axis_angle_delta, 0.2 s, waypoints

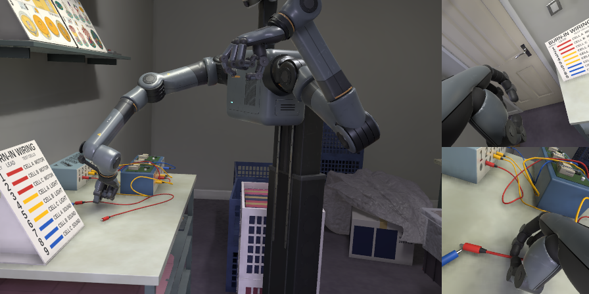R 566 -244 831, 30 -16 -94, -63 -78 -7, 0, tips 18 36 108, 24 50 109, 6 44 66, -13 42 59. L 392 441 1297, 20 -2 -98, -97 11 -20, 10, tips 18 -28 107, 26 -65 109, 6 -44 75, -13 -40 67. Base. Camera 924 1380 1307, -45 -88 -16, -89 45 4

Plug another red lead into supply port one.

right position: -2.7 0.9 -0.3; rotation: 0.03 0.98 -0.18 0.2; thumb: 0.0 0.4 -0.1; index: 0.0 -0.4 -0.2; middle: 0.0 0.0 -0.1; ring: 0.0 0.0 0.0
left position: 0.0 0.0 0.0; gripper: 1.0; thumb: 0.0 0.0 -0.1; index: 0.0 -0.1 0.0; middle: 0.0 0.0 0.0; ring: 0.0 -0.1 0.0
base: 0.0 0.0 0.0
